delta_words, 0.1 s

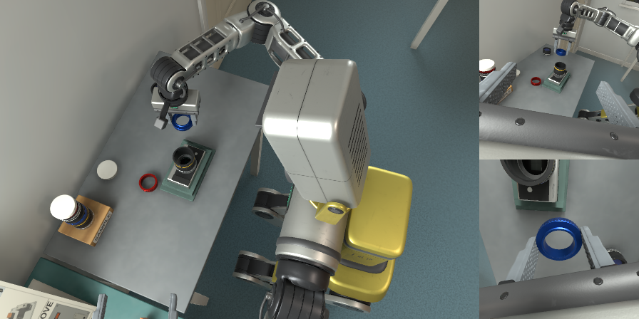R -163 889 483, 0 100 0, -100 0 8, 56. L -183 689 17, -2 21 98, 100 7 0, 110. Base. Camera 1737, -1 92 38, 100 1 0

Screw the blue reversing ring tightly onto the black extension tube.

R left 5 up 13 near 34 ccw 22 close 10 L right 0
